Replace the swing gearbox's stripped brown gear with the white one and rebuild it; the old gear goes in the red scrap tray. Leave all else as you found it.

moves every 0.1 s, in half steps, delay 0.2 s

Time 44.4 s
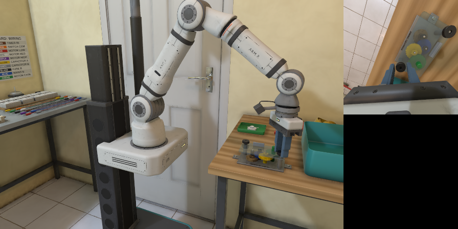C517 R587590425500600500511500599029e520481465

R500500500500504500500
hold
hold
R500500500500500500470
hold
hold
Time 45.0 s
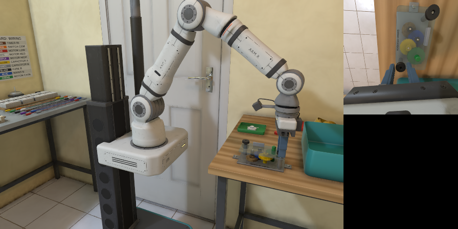C517 R587589425500600500531500595029e520481465

hold
R500498500500492500500
R500498500500452500500
R500498500500412500500
R500498500500392500500
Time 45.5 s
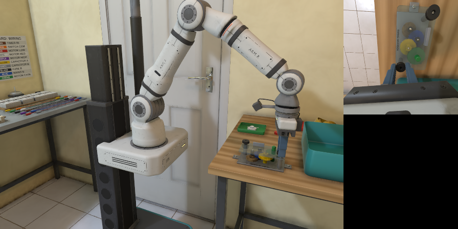C517 R587589425500600500525500597023e520481465

R500498500500386500500
R500498500499386498500
R500498500501386498500
R500500500502386499500
R500500500500386500500
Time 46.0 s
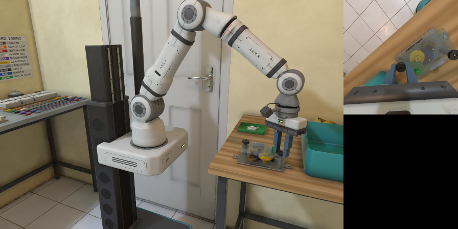C517 R587589425500600500433500574023e520481465

R500500500500386500500
R500500500502386499500
R500500500502386499500
R500500500500386500500
R500500500499386498500
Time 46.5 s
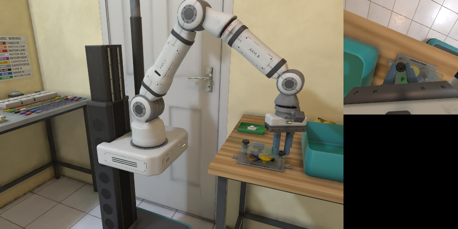C517 R587589425500600500402500479023e521481465

R500500500502388499500
R500500500502388499500
R500500500502386499500
R500500500502386499500
R500500500502386499500
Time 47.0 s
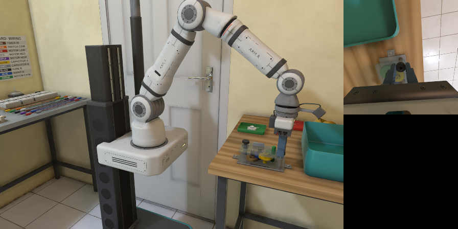C517 R587589425500600499469499405023e521481465

R500500500502386499500
R500500500502386499500
R500500500502386499500
R500500500502386499500
R500500500502386499500
